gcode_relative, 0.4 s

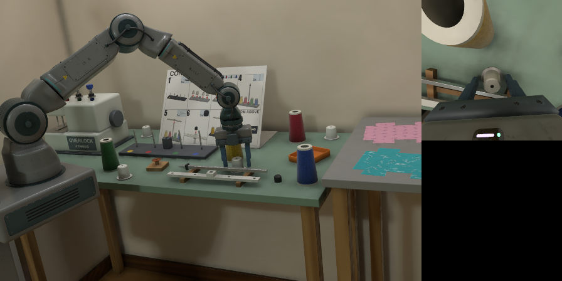R 564 -313 23, 0 0 -100, 55 -84 0, 62. Base. Camera -608 -1277 595, 71 64 -30, 63 -76 -13

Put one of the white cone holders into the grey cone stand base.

G91 G1 X0.1 Y0.0 Z-0.5 A0.1 B0.2 C0.0 S26.3
